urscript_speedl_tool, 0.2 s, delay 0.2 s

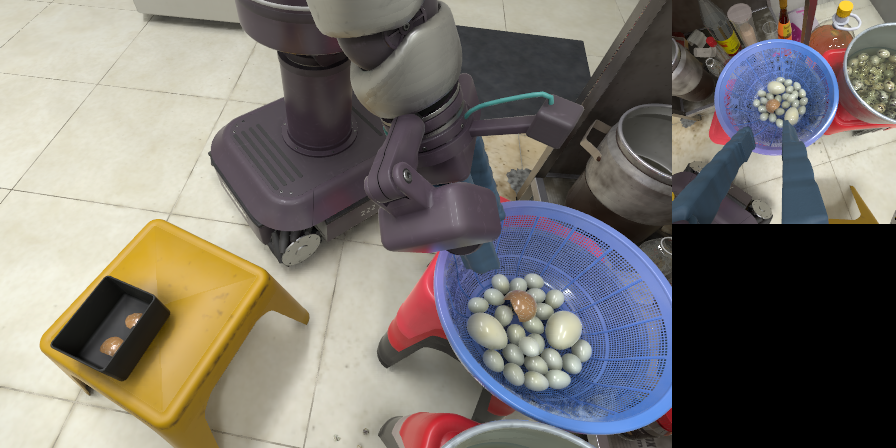R 160 375 205, 47 87 -19, -32 -3 -95, 50. Camera 901, 0 83 55, 100 0 0

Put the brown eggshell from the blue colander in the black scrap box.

speedl(in_tool([0.049, -0.033, 0.127, -0.28, 0.05, 0.44]), a=5)
rq_move(145)
